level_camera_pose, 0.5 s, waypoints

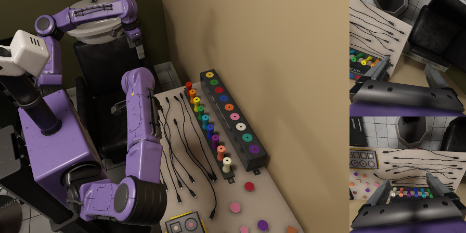R -153 697 537, 0 100 0, -50 0 86, 94. L -251 712 1006, 0 100 0, -50 0 86, 94. Base. Camera 1006, -8 77 64, 99 10 0
R462674384500600500450500586094 L437678501500600500450500586094 B500500500

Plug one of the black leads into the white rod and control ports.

R462674385500600500450500586094 L437678502500600500450500586094 B500500463
